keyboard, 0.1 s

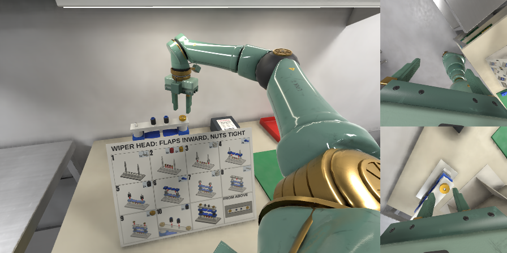R -31 321 570, -1 100 -1, 89 0 -45, 44. L -484 165 -67, 0 100 0, 66 0 75, 110. Base. Head -49 35. Camera 567, 0 58 81, 100 0 0

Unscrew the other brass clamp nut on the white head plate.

R> f5 e3
